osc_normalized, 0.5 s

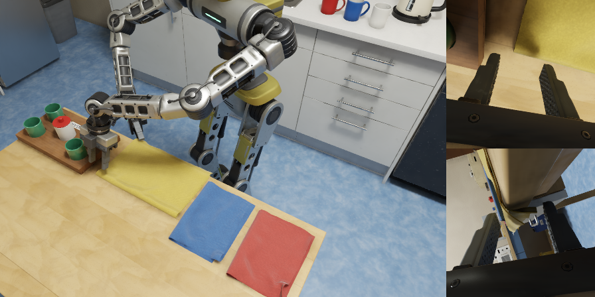R 403 -69 791, 27 93 -26, -7 -25 -97, 50. L 584 -13 856, 29 5 -96, -33 94 -5, 46. Base. Camera 758 801 1691, -45 -52 -72, -76 65 1

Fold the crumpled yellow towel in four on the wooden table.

[0.000, 0.000, 0.000, 0.000, 0.000, 0.000, 0.10, 0.005, 0.005, -0.099, 0.088, 0.065, -0.011, 0.26, 0.000, 0.000, 0.000]
